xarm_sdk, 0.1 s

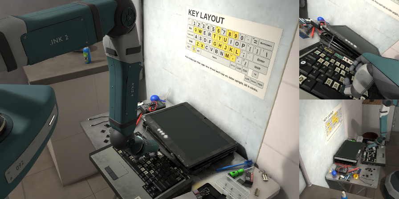R 338 367 24, -12 18 -98, 83 55 0, 15, tips 18 26 107, 18 67 108, 6 44 74. Base. Camera 387 -313 695, -4 86 -51, 100 5 0
arm.set_servo_cartesian([338.0, 367.2, 23.5, -179.9, -12.4, 123.7])
arm.set_gripper_position(129)
arm.move_thumb(17.6, 25.9, 106.9)
arm.move_index(17.6, 67.3, 108.0)
arm.move_middle(6.3, 43.7, 74.1)
base.move(0.0, 0.0, 0.0)

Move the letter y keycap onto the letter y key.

arm.set_servo_cartesian([337.7, 367.0, 23.3, -179.9, -12.4, 123.7])
arm.set_gripper_position(92)
arm.move_thumb(17.6, 30.9, 106.9)
arm.move_index(17.6, 62.3, 108.0)
arm.move_middle(6.3, 43.7, 73.5)
